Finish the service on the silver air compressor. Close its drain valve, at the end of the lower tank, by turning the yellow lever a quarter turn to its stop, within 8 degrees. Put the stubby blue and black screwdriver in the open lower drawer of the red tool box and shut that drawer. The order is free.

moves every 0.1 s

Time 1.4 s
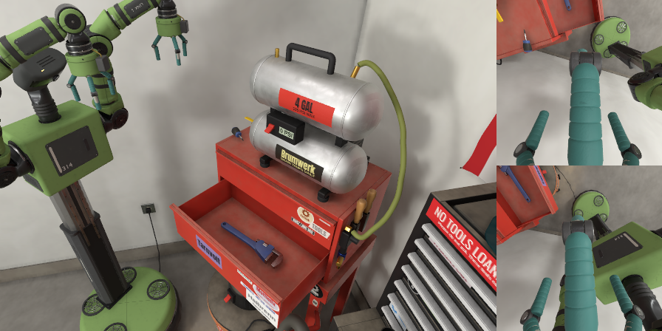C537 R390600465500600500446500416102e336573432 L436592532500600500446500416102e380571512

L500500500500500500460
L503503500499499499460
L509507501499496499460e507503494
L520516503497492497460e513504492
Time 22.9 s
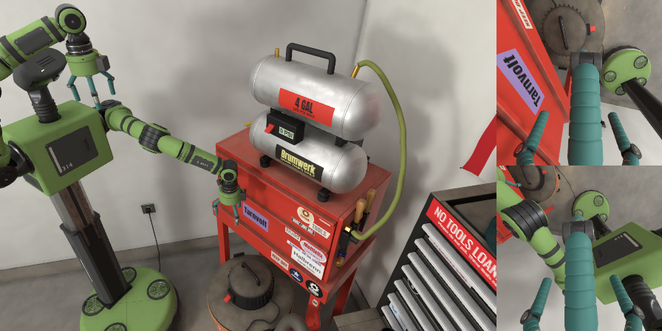C537 R390600465500600500446500416102e336573432 L486729472500600499444499417102e424640476

done
